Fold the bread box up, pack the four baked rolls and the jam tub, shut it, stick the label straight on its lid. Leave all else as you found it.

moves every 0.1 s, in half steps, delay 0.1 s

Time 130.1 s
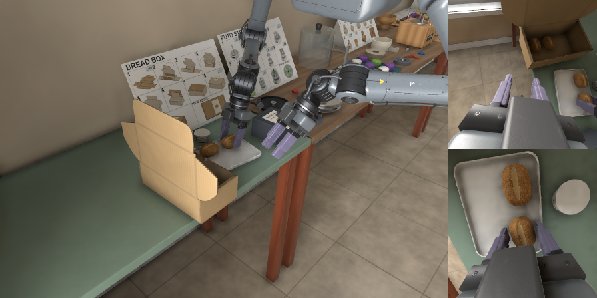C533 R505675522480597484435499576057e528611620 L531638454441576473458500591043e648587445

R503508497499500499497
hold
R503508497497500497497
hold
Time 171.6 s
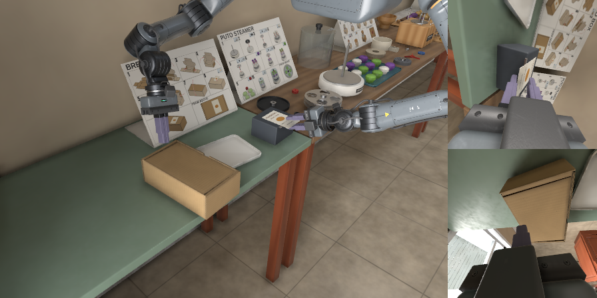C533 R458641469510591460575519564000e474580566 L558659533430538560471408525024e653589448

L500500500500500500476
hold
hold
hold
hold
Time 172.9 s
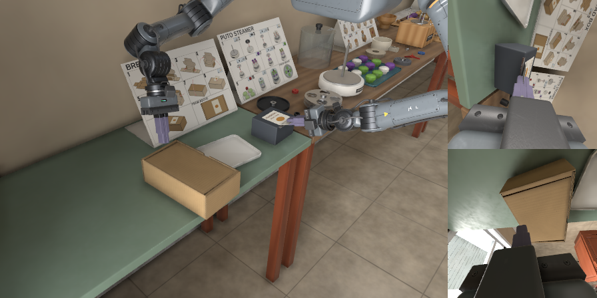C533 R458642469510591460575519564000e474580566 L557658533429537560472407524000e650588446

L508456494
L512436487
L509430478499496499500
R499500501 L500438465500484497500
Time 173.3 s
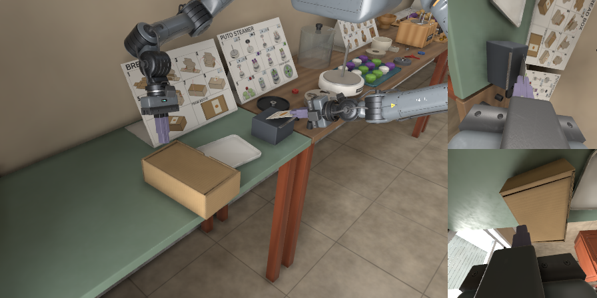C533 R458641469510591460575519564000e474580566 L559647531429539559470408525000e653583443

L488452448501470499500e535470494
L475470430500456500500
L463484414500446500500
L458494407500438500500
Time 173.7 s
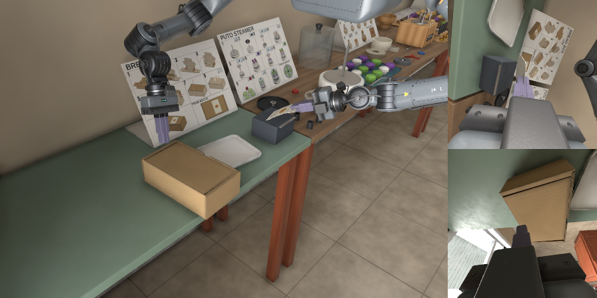C533 R458641469510591460575519564000e474580566 L555638518417540539464408516000e661577442

L458498401500436500500
L458498401501434499500e489546533
L457498403500434497500e472560539
L447500416499438499500e455574548
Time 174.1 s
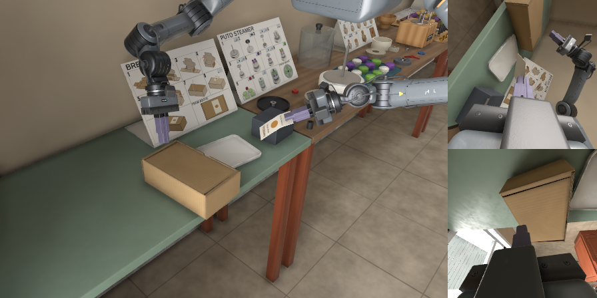C533 R458641469510591460575519564000e474580566 L546637496409541496459409496000e662584448

L434500433499444499500
L413502455500452497500
L396504474501458499500
L383504487500462500500e368574593
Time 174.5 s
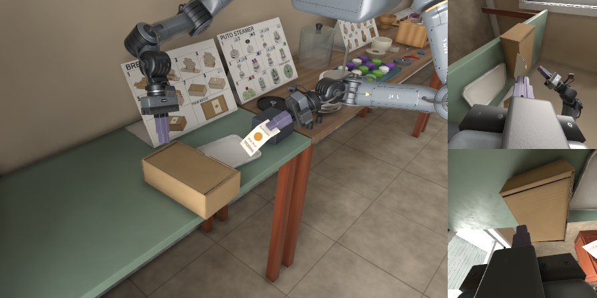C533 R458641469510591460575519564000e474580566 L530637483418542462463409481000e648600461

L380504495499466499500e349550586
L375504496499466499500e345530588
L377502498501466499500e349510598
L380502500501468499500e355492600
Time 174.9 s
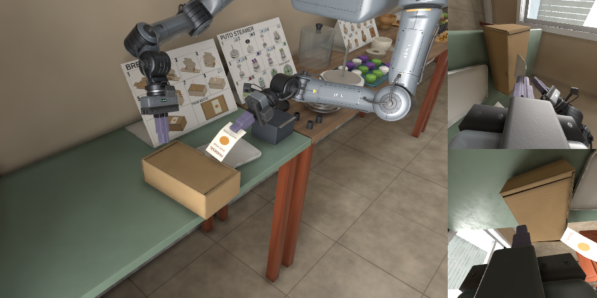C533 R458641469510591460575520564000e474580566 L504639481431542441469409472000e618612480

L391504503500470497500e363472586
L434502501500482497500e413474550
L477498501500494500500e469488515
hold
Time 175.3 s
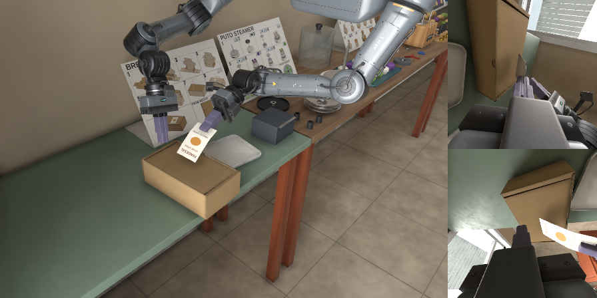C533 R457641469510591460575520564000e474580566 L485639481442543430473410467000e591608496

hold
L481506485
L466512466
L463514460
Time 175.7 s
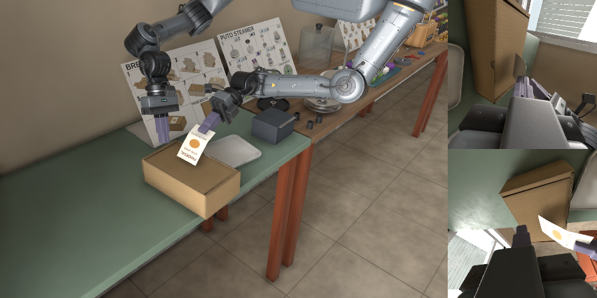C533 R458641469510591460575519564000e474580566 L483640478442543430473409467000e590608496

L468516464
L473518473
L482520481e490492493
L496524496e493494490
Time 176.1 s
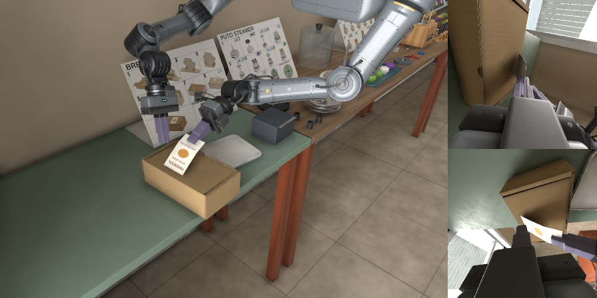C533 R458641469510591460575520564000e474580566 L476644471442542430473409467000e587606496

L507526507e498498490
L510528512e501502499
L507528510e502502507
L505528510e499500504
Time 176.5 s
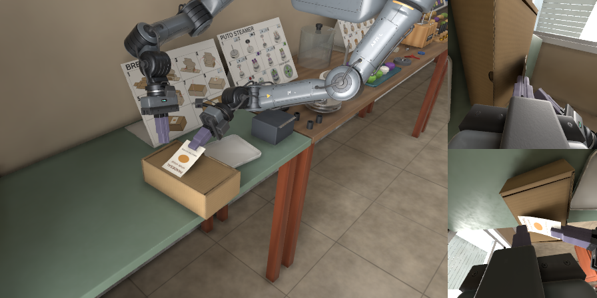C533 R458641469510591460575519564000e474580566 L477650472442542430473409467000e586605494

L505526507
L504514501
L501504501
hold
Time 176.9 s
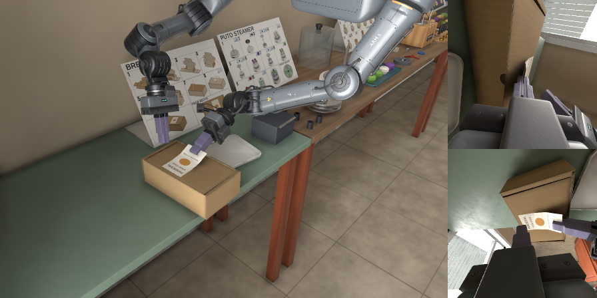C533 R458641469510591460575519564000e474580566 L478654473442542430473409467000e586605495

hold
R527524473505524491500e509500481
R555546450508546483500
R553552451506544484500
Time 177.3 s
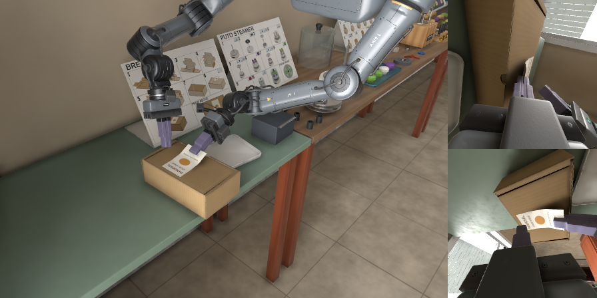C533 R461645465510592461583514554000e475580564 L478654474442543430473409467000e586605495

R534550469505530491500
R515546487503516497500
R504540496 L499500501500500500510
R499524501
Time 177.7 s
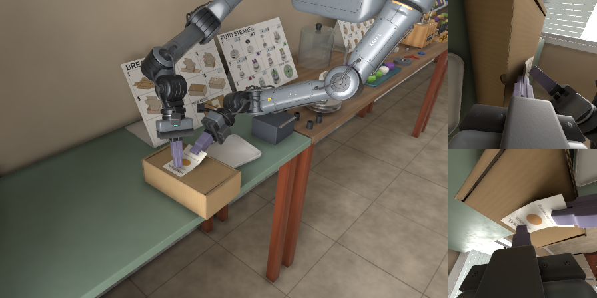C533 R468656459508592462592507538000e481583557 L478654473442543430473409467000e586605495

R499514501
hold
hold
L501500499
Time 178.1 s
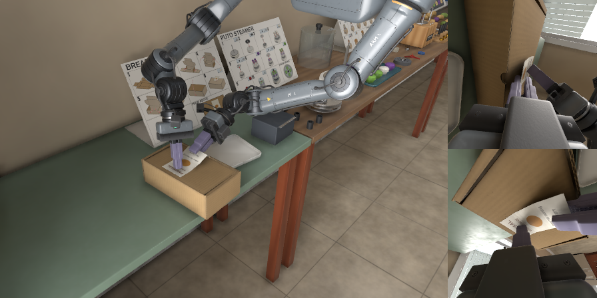C533 R468656459508592462592508538000e482584557 L478654474442542430473409467010e586605496

R500512503
hold
L503500503
L516496515
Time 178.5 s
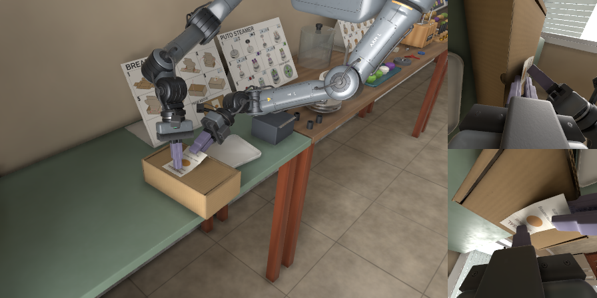C533 R468656459508592462592508537000e482584557 L478654473442542430473409467010e586605495

L532492527
L542490528
L549484521e529512486
L561476505e546516477
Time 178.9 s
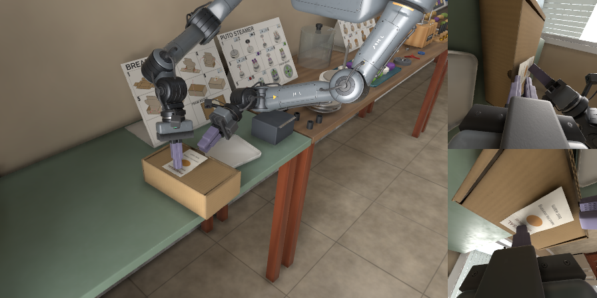C533 R468656459508592462592508538000e482584557 L485652479442543431473410467010e590608496

L573468489e570526486
L583464481e586530501
L578464480e587526509
L548476484e554514509
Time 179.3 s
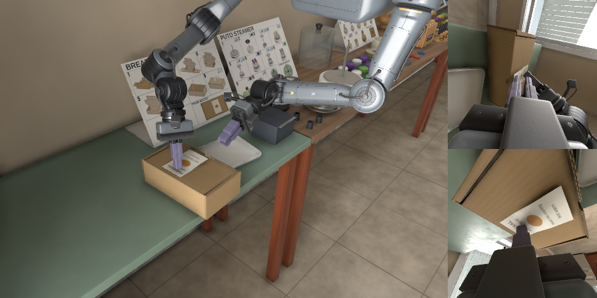C533 R468656459508592462592508537000e482584557 L502645477442543431473410466010e605613492

L515490492
hold
hold
R500500503
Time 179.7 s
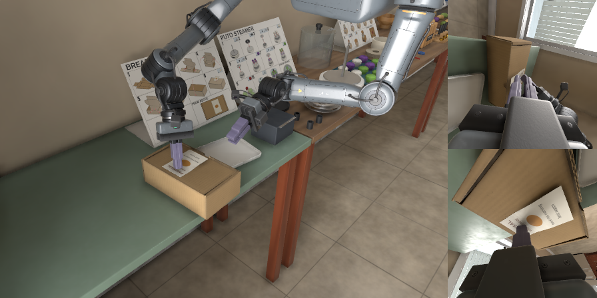C533 R468656459508592462592508537000e482584557 L505643475442543430473410467010e612614493

R505488507
R521486528
R534494545 L500500500
R530514536
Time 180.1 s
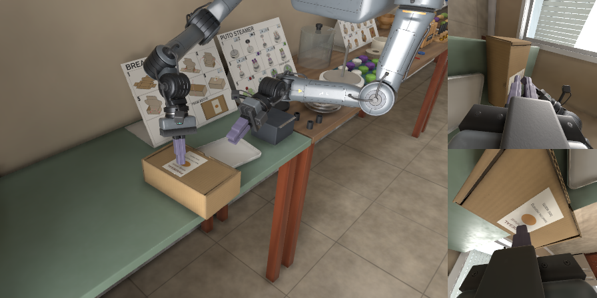C533 R471654463507592462592508538000e481585560 L505643475442542430473409467010e612615494

R510524512
R501516499
R499508499
R503496503
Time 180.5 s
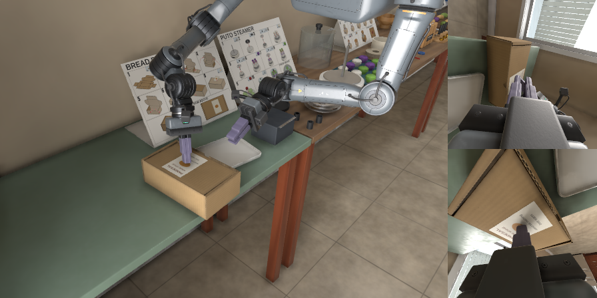C533 R473656466508592462592508538000e481588566 L505643475442543430473409467010e612614494

R509486511
R525484529e503516532
R537496545e506526549
R527514536e507520537
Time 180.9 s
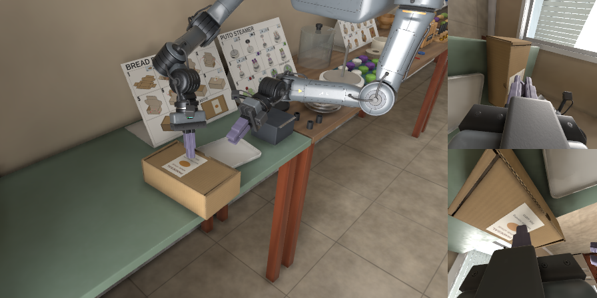C533 R477654471507592462592508538000e481590569 L505643475442543430473409467010e612615493

R510524512
R501516499
hold
hold
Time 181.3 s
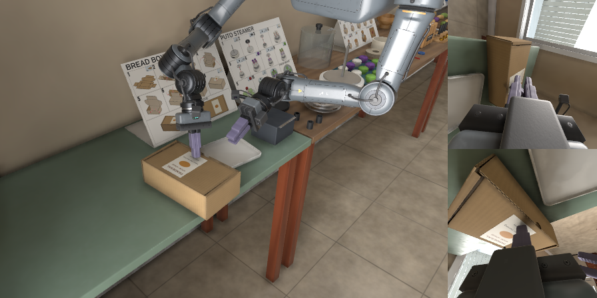C533 R480657474508592462592508538000e482593574 L505643475442543430473409467010e612615494

R494466500497500500540 L530484473500510500540e560504479
R486426501492500500540 L560464444500520500540e617502456
R469410498483500503540 L575456428500524500540e632486426
R449416505476500505540 L568456435499524501540e618468408
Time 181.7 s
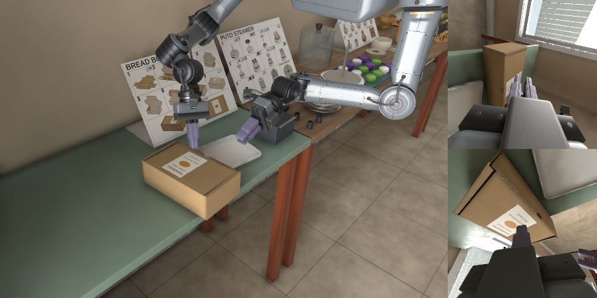C533 R477646474507590457592510537000e480591576 L514638467436543436470410469010e624615489

R437420509470498505540 L538472465499514501540
R438426511470498505540 L511490491500504500540
R458454510482500505540 L497500503500502500540
R486484501493500502540 L499500499500500500540
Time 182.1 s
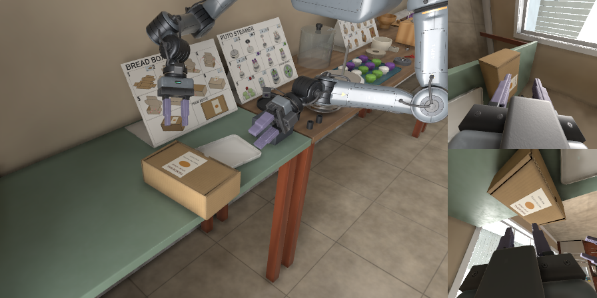C533 R465630476503580440591522534048e475588588 L521633461430543442467410472051e640610476

R504500496499500499539 L503500494500500500540
L501500499500500500529
hold
hold
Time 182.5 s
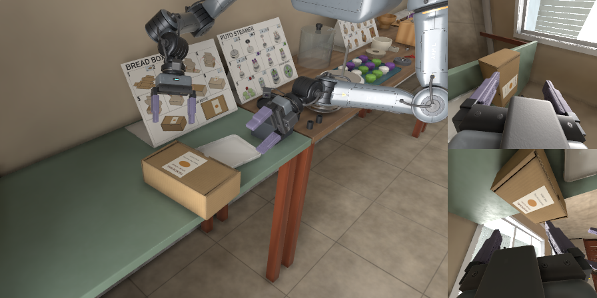C533 R464629476503579439591522534094e475588589 L521633460430543442467410473094e640610476

hold
hold
hold
hold
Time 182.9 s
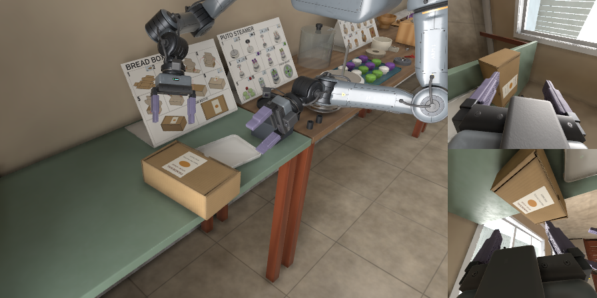C533 R464629476503579439591522534094e475588589 L521633460430543442467410472094e640610476

hold
hold
hold
hold
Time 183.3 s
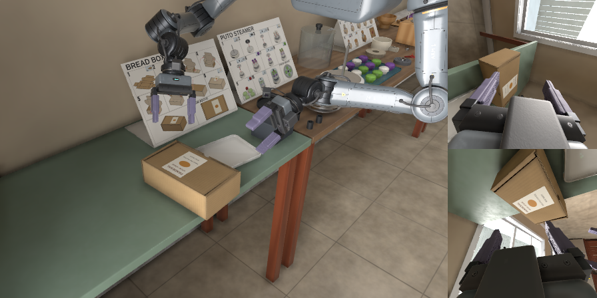C533 R464629476503579439591522534094e475588589 L521633460430543442467410472094e640610476

hold
hold
hold
hold
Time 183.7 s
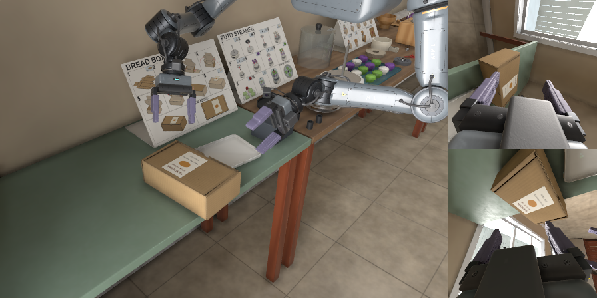C533 R464629476503579439591522534094e475588589 L521633460430543442467410472094e640610476

done
